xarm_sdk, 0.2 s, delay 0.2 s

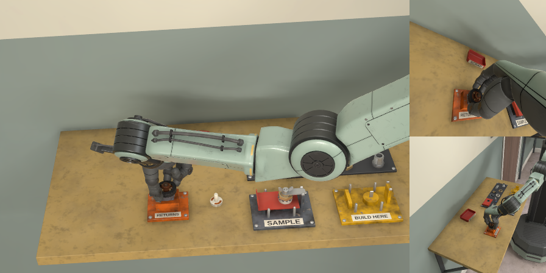R 636 -361 62, 0 0 -100, -59 -81 0, 39, tips 21 26 149, 31 83 151, 8 84 150, -13 49 80. Camera 703 739 1094, -11 -77 -63, -98 18 -4
arm.set_servo_cartesian([636.5, -361.5, 61.8, -180.0, 0.0, -36.1])
arm.set_gripper_position(286)
arm.move_thumb(21.0, 25.6, 149.0)
arm.move_index(30.9, 82.9, 150.5)
arm.move_middle(7.9, 84.0, 150.1)
arm.move_ring(-13.3, 48.6, 80.0)

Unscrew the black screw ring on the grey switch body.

arm.set_servo_cartesian([637.1, -360.7, 61.1, -179.8, 0.2, -9.9])
arm.set_gripper_position(150)
arm.move_thumb(20.5, 54.7, 140.6)
arm.move_index(28.7, 67.3, 146.0)
arm.move_middle(7.7, 69.4, 145.4)
arm.move_ring(-13.2, 48.6, 73.5)
